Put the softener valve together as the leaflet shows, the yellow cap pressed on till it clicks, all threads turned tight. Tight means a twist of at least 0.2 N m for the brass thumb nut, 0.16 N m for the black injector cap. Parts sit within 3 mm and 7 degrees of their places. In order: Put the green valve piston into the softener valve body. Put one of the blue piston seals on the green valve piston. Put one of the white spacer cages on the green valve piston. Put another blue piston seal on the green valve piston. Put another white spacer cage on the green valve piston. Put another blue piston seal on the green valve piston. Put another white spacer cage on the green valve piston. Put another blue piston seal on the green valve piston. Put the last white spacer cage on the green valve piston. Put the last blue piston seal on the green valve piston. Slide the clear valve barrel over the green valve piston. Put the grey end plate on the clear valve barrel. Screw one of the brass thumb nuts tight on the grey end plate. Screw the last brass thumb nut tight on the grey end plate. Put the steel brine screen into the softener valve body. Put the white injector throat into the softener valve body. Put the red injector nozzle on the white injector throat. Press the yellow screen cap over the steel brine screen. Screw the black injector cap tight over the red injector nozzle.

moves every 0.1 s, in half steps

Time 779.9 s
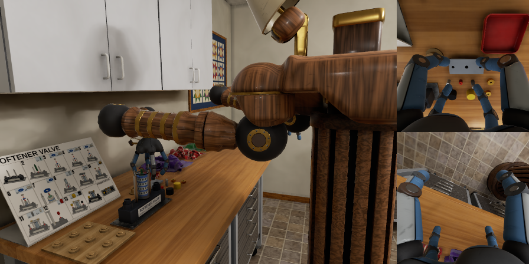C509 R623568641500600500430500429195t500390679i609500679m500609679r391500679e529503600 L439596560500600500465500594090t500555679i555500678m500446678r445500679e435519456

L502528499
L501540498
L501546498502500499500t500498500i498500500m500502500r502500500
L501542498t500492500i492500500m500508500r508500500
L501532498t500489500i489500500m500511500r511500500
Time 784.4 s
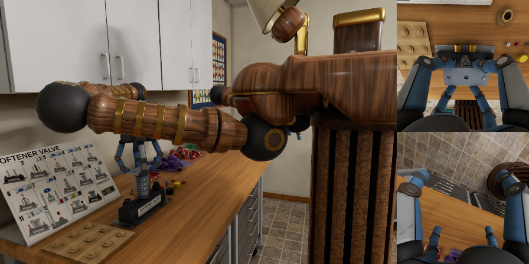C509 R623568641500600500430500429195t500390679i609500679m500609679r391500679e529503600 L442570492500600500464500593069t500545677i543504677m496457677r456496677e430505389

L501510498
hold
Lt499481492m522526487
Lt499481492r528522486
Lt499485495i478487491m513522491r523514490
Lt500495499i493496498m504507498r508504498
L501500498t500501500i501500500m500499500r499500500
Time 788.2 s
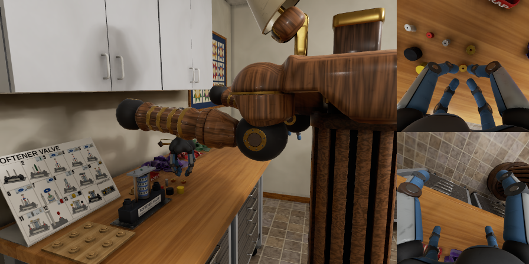C509 R623568641500600500430500429195t500390679i609500679m500609679r391500679e529503600 L478598570500600500435500576035t500527679i528500679m500473679r473500679e444516472

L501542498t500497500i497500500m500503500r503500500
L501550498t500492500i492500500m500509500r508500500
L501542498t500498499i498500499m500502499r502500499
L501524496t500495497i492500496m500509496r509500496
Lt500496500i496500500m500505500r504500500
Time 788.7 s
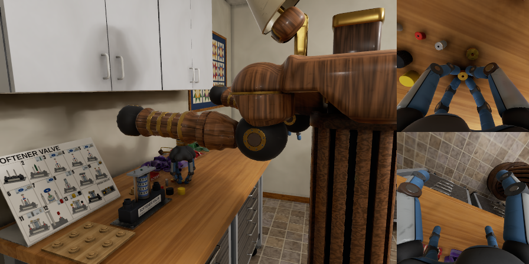C509 R623568641500600500430500429195t500390679i609500679m500609679r391500679e529503600 L478609570500600500435500576024t500522678i522500677m500479678r478500678e444521473

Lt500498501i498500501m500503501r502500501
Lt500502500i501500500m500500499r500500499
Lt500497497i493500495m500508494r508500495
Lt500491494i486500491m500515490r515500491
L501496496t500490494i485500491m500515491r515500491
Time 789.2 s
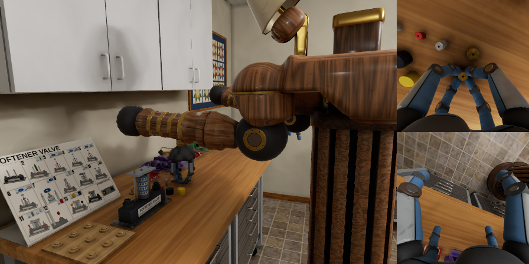C509 R623568641500600500430500429195t500390679i609500679m500609679r391500679e529503600 L478609570500600500435500576019t500521677i520501677m500482677r481500677e444521473

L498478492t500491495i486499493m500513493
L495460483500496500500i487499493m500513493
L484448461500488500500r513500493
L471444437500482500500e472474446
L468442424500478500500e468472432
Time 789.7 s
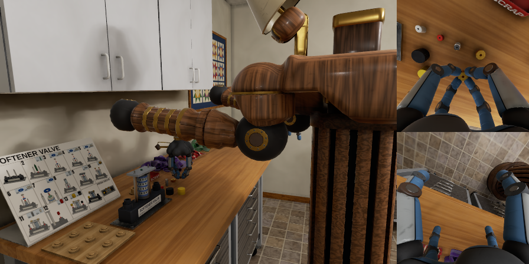C509 R623568641500600500430500429195t500390679i609500679m500609679r391500679e529503600 L475599563499600500429499570018t500520677i519500676m500482676r482500676e440515465

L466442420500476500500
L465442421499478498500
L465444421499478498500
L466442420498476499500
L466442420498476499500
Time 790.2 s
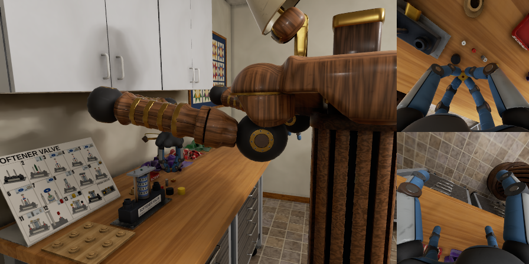C509 R623568641500600500430500429195t500390679i609500679m500609679r391500679e529503600 L465583542500600501415499553018t500520677i519500676m500482676r482500676e432505442

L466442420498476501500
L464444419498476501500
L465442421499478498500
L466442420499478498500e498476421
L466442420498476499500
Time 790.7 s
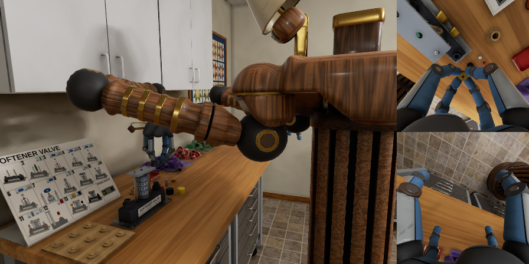C509 R623568641500600500430500429195t500390679i609500679m500609679r391500679e529503600 L456570523500600501407499536018t500520677i519500676m500482676r482500676e431495418

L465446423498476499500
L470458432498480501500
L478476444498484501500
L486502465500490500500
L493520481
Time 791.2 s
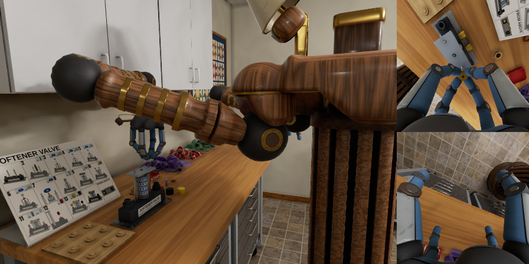C509 R623568641500600500430500429195t500390679i609500679m500609679r391500679e529503600 L448560505499600501402499517018t500520677i519500676m500482676r482500676e433490401

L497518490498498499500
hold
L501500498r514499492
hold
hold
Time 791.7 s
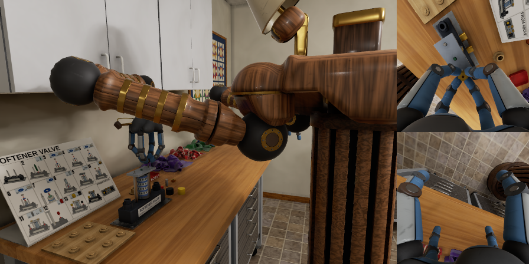C509 R623568641500600500430500429195t500390679i609500679m500609679r391500679e529503600 L448563504500600499401500516018t500520677i519500676m500482676r482500676e432491401

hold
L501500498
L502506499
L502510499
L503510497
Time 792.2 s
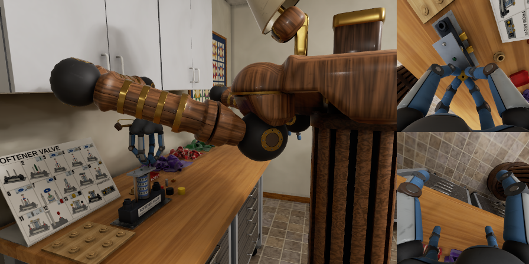C509 R623568641500600500430500429195t500390679i609500679m500609679r391500679e529503600 L448564504500600499401500516018t500520677i519500676m500482676r482500676e432491401

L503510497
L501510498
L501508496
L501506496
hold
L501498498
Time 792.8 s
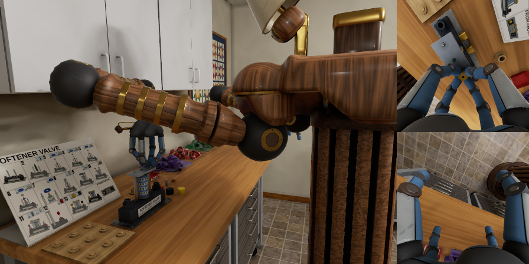C509 R623568641500600500430500429195t500390679i609500679m500609679r391500679e529503600 L448567504500600500401500516018t500520676i519500676m500482676r482500676e432492401

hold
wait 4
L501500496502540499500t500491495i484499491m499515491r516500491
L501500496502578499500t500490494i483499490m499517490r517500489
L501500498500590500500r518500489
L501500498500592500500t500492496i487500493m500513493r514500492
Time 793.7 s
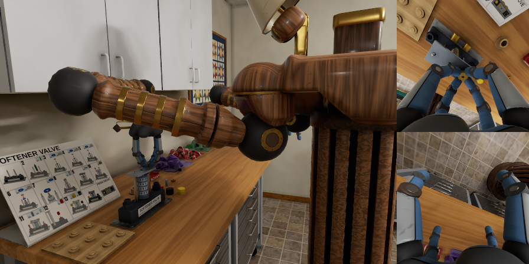C509 R623568641500600500430500429195t500390679i609500679m500609679r391500679e529503600 L448567504500600500414500552017t500519676i519500676m499482676r482500676e430497401

L501500498500592500500t500498499i495500498m500505498r505500498
L501500498500586500500t500501500i501500500m500499500r499500500
L501500498500552500500t500501500m500499500r499500500
L505500494502518499500t500502500i502500500m500498500r498500500
L516500475
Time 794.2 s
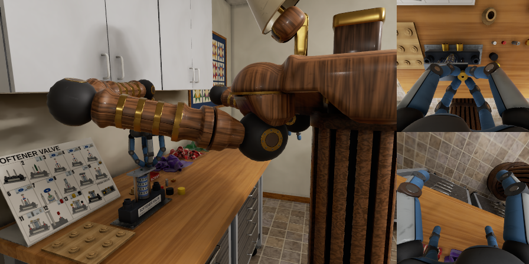C509 R623568641500600500430500429195t500390679i609500679m500609679r391500679e529503600 L448567504500600500466500594022t500522677i521499677m499480677r480501677e429502401

L528498461
L533498486i499500499
L528502523t500490495e494504545
L503502545t500489495e493510562
L475500551t500495498i495505498m500500499
